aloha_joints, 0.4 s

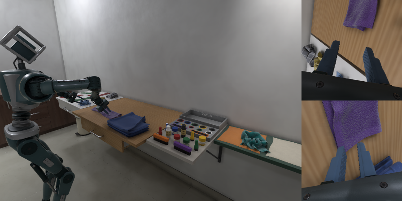R joints 93 32 -122 100 -134 52 1, 555 -148 891, 57 1 -82, 82 1 57, 20. L joints 98 66 -135 120 -9 -34 -156, 503 259 931, 81 -24 -54, -56 -1 -83, 41. Torso joints 437. Base. Camera -192 -1348 1403, 71 64 -29, 67 -74 -1
[1.708, 1.151, -2.362, 2.088, -0.155, -0.596, -2.725, 0.37, 1.624, 0.562, -2.135, 1.745, -2.343, 0.915, 0.022, 0.18, 0.437, 0.000, 0.000, 0.000]

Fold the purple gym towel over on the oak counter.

[1.717, 1.257, -2.350, 2.121, -0.243, -0.563, -2.729, 0.40, 1.698, 0.590, -2.120, 1.812, -2.276, 0.956, -0.009, 0.18, 0.439, 0.000, 0.000, 0.000]
